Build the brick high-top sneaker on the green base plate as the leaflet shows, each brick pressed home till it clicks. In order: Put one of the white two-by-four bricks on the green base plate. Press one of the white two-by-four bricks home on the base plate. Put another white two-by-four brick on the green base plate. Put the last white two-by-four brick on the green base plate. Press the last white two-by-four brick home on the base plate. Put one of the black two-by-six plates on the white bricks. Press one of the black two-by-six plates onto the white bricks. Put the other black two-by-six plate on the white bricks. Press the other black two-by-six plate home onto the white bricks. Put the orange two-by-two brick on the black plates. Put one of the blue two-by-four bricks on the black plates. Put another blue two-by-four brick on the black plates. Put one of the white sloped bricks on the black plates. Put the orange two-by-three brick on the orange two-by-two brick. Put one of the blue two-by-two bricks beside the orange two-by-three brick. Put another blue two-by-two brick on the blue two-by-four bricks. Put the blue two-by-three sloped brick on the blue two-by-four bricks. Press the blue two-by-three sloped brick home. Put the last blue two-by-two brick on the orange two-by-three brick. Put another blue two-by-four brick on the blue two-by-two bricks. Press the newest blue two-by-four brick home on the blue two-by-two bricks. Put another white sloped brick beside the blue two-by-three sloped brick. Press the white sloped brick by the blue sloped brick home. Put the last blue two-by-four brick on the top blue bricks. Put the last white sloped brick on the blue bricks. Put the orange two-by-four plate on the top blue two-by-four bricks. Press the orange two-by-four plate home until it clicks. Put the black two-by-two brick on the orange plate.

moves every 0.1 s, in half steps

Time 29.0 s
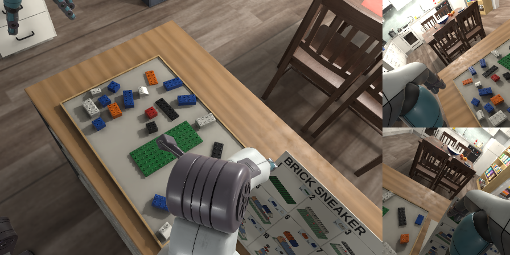C559 R537640298499600500582501557119t521486652i530630654m506630655e505657194 L422633399500600500417500444119t521514652i530370654m506370654e331655435

hold
B500497500
B501491500
B502482500
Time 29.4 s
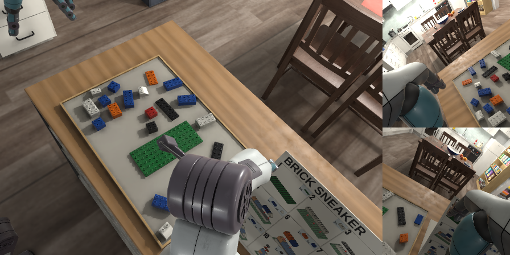C559 R538640297500600499582501557119t521486652i530630654m506630655e506657193 L423634398500600500417500444119t521514652i530370654m506370654e332655434

B502475500
B502471500
B503471500
B503476500
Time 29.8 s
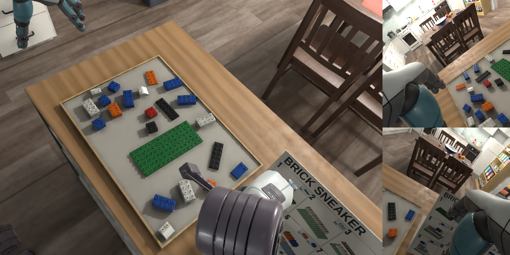C559 R547640287499600500582501557119t521486652i530630654m506630655e513657184 L432633388500600501417500444119t521514652i530370654m506370654e339655425

B502483500
B500492500
hold
hold
